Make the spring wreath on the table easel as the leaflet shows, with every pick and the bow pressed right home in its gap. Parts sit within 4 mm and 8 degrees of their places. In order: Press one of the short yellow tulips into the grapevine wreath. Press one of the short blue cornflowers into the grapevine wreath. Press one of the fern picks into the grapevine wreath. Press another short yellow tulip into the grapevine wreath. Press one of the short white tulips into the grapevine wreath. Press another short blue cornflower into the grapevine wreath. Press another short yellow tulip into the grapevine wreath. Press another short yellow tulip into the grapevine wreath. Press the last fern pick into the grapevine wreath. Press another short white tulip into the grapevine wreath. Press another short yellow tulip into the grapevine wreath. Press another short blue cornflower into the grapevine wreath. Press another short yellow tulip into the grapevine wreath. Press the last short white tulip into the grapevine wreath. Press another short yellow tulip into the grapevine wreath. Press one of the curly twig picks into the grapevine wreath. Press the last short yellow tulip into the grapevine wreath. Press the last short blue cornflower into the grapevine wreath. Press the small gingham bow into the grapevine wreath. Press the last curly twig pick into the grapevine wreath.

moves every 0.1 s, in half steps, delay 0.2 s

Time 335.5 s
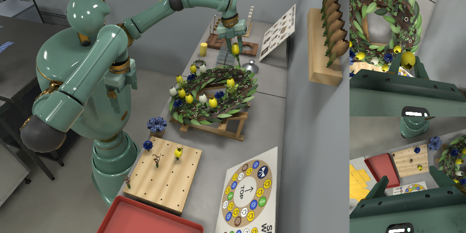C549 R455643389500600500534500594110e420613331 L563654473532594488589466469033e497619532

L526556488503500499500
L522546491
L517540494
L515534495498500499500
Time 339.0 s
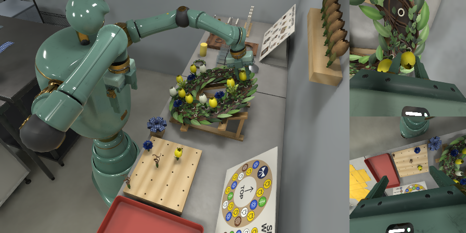C549 R454643389500600500534500594110e420613331 L576685468533594490589466470033e505635522

L506520496
hold
hold
hold
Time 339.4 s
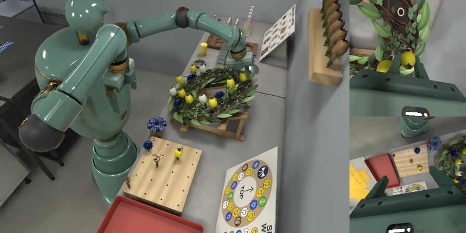C549 R454643390500600500534500594110e420612331 L576686467533594490589465470033e505636521

L503512499
L500506500500500500514
L500504500
L500498500
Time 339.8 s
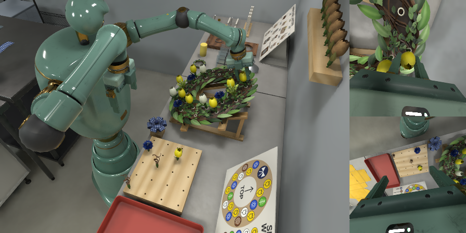C549 R454643389500600500534500594110e420613331 L576686467533594490589466470036e505636521

hold
hold
hold
hold
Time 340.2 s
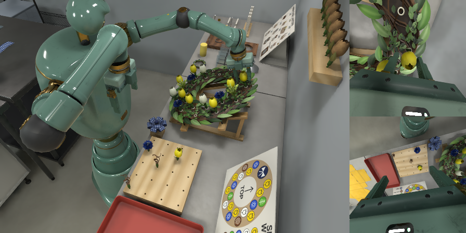C549 R455643389500600500534500594110e420613331 L576686467533594490589466470047e505636522

hold
E498500
E481501
E452502
E420504
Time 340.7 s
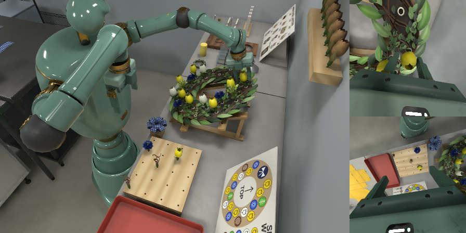C549 R455643389500600500534500594110e420612331 L576686467533594490589466470047e505636522

E399505
E397506
E417505
hold
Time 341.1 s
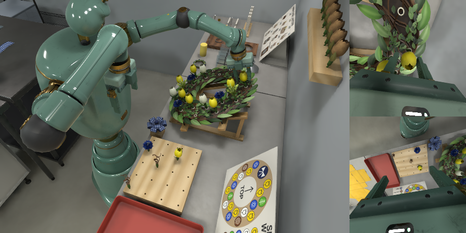C549 R455643389500600500534500594110e420612331 L576686467533594490589466470047e505636522

hold
hold
hold
hold
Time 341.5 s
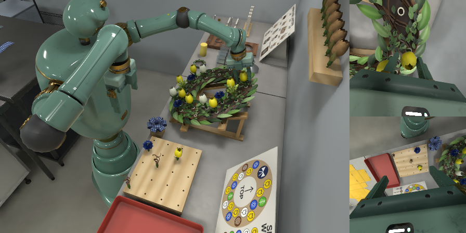C549 R455643389500600500534500594110e420613331 L576686467533594490589466470047e505636522

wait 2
R497504496 L498496502
R496512491 L496490503
R493524483500504502500 L493482503
R488534478501508504500 L491476504
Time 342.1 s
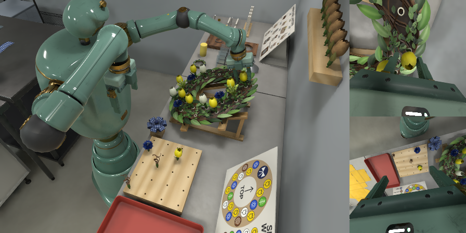C549 R455643389500600500534500594110e419613331 L576686467533594490589466470047e505636522

R484544469501514506500 L489472504
R481552463503520507500 L487468505
R481554465506526511500 L485464505
R482550469506528511491 L483462505
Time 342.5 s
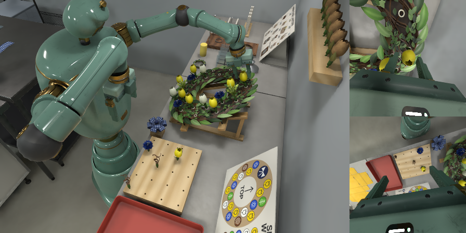C549 R453650385497600501539500592110e416618326 L575682468533594490589465470047e504634524

R484542472506530511500 L483462505e491474508
R487538476506530511489 L485462507
R488536478509530513500 L485462507
R490536478508530511491 L485464507
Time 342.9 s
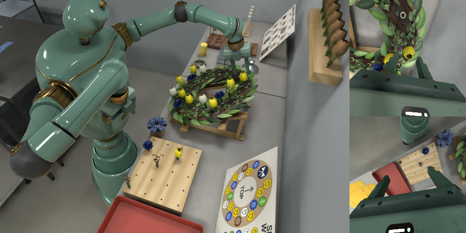C549 R449661378490599507556500583101e410627321 L572674469533594490589465470047e503630526

R490534478510530508500 L487470507
R490532480510530508490 L489474504
R490530482510530508500 L490482502
R489528484510530508491 L492488502
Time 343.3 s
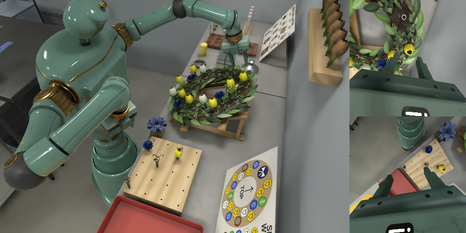C549 R447668373485598516573500568082e404634317 L569667471533594490589465470047e501626528

R489526484512530508500 L496492503
R488526482512530508491
R490526480511530506500
R490526482513530504490
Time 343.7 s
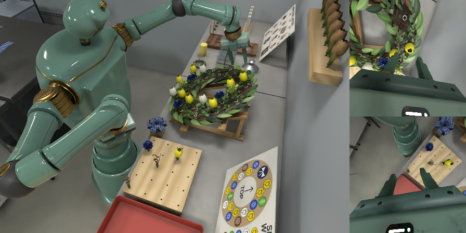C549 R445674369484595527586500551063e396641315 L568664471533594490589466470047e500625528

R491526483513530504500
R491528483513530504491 L498500500
R491526483513530504500
R491526483513530502500
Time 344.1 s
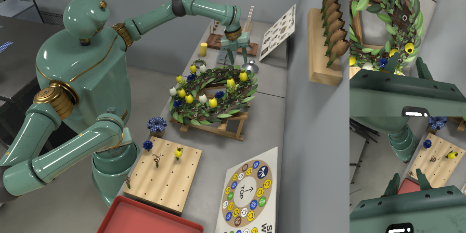C549 R443680365487591539595500531044e386646314 L568664471533594490589466470047e500625528

R491526483513530502500
R491524483513530502500
R493524483514530499500
R490524482514530499500
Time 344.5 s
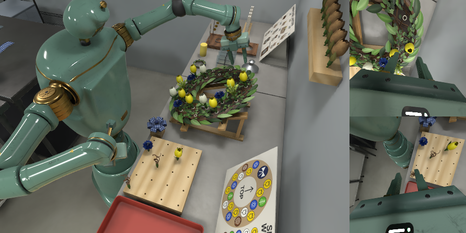C549 R441686362495587549600500510035e375649315 L568664471533594490589466470047e500625528

R491526483514530499500
R493528483514530497500
R493528485513530495500
R491528483511530496500e449510520
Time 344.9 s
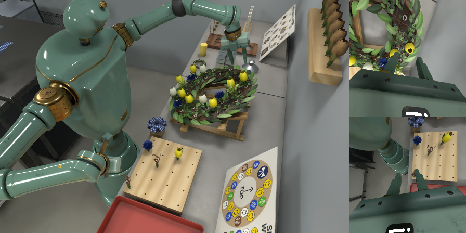C549 R440691358507581558599500488035e364650318 L567664471533594490589466470047e500625528

R489530484511530496500
R491532483513530495500
R491534483513530495500
R490536482511530494500
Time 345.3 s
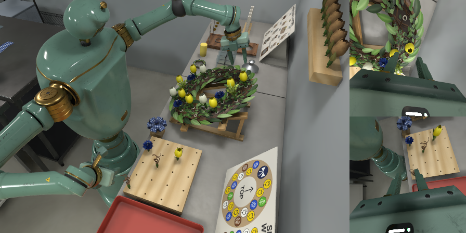C549 R438698355522575562594500467035e354652322 L567665471533594490589466470047e500625528

R488536482511530494500
R486540480511530492500
R486546478511530492500
R488552480511530492500e466516525
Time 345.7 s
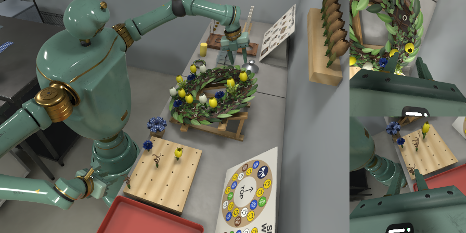C549 R436705351538569562585500447035e345652327 L567664471533594490589466470047e500625528

R487562484510530490500
R486572491508526490500
R490574502505518495500
R499568515502510498500
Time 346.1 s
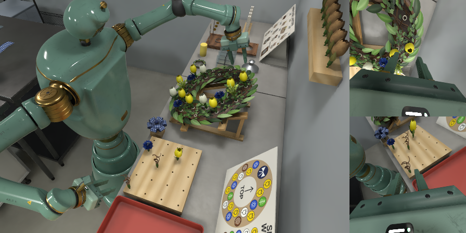C549 R434716347555560557572500430035e339655332 L567664471533594490589466470047e500625528

R510556522
R517546523e534506475
R518534521e539496470
R518524517
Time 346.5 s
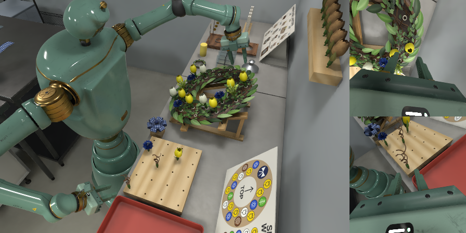C549 R433730349562557553565500424035e340658331 L567664471533594490589466470047e500625528

R513516514e529494480
R510508510
hold
hold
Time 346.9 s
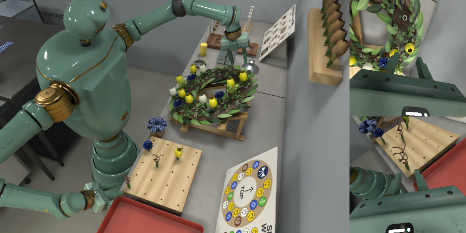C549 R437736353562557553565500424035e348658326 L568664471533594490589466470047e500625528

hold
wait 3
R500498502
hold
hold
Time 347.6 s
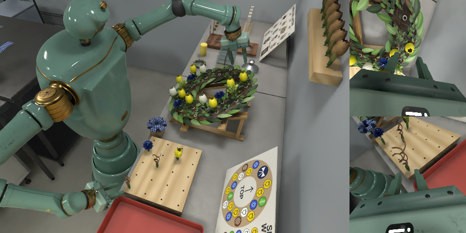C549 R438737353562558553565500424035e349658325 L567664471533594490589466470047e500625528

hold
R503504504
R507508507e517498491
R512510510
R517514513
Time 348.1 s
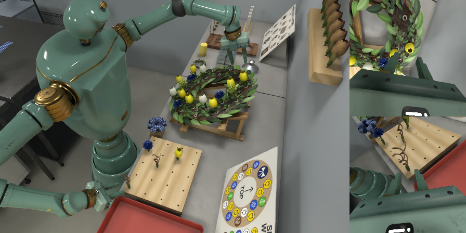C549 R438737354562558553565500424035e349658325 L567664471533594490589466470047e500625528

R520516517
R518516517
R515514515e539496482
R515514515
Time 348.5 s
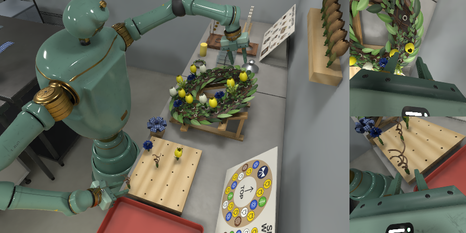C549 R442740357562558553565500424035e356657322 L567664471533594490589466470047e500625528

R512510512
R509506506
R503502504
hold
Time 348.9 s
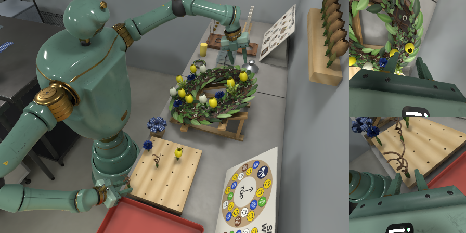C549 R445743359562558553565500424035e364657318 L568664471533594490589466470047e500625528

hold
hold
R500500500500502500492
hold
R498500500500500500492
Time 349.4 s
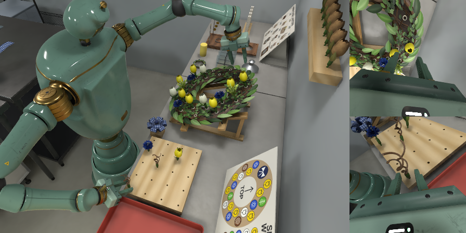C549 R445743360562558553565500424035e365657318 L567664471533594490589466470047e500625528

hold
R500498500500500500492
hold
R500498500500500500494
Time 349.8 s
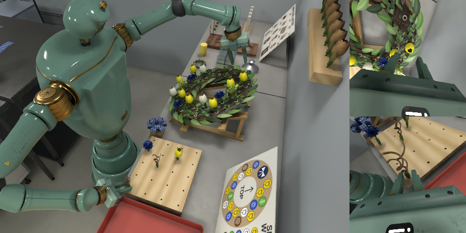C549 R445743360562558553565500424022e365657318 L567664471533594490589466470047e500625528

hold
hold
hold
R500500502500500500496
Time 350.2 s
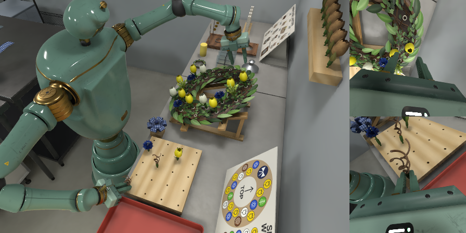C549 R445743360562558553565500424011e365657318 L568664471533594490589466470047e500625528

hold
hold
hold
R500492502
R500486502
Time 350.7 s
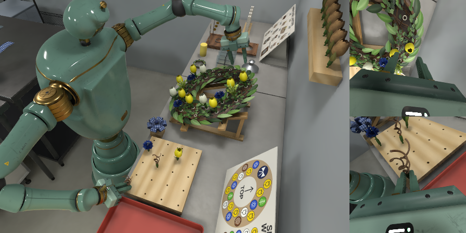C549 R445743360562558553565500424011e365657318 L567664471533594490589466470047e500625528

R500476502
R500470500
R500466500e479488508 Le500500498
R500464500
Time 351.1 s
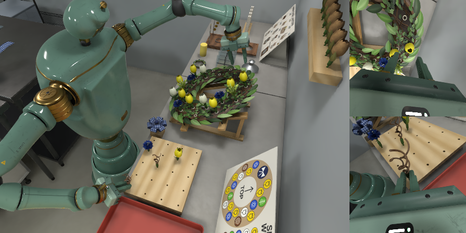C549 R445740360562558553565500424011e362657319 L568664471533594490589466470047e500625528

R498460500
R500452502
R503440504500498498500
R513430504
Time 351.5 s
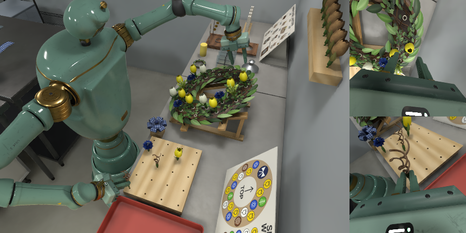C549 R445732360562558553565500424011e357654321 L568664471533594490589466470047e500625528

R529424501500496498500
R543422502499492496500
R558428503497490494500
R566440503497490493500
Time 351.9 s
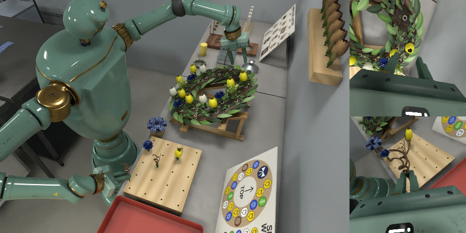C549 R449717360562558553566498425011e353650323 L567664471533594490589466470047e500625528

R576450502495488493500
R578458501494486491500
R579462509494484491500
R575464518494484491500
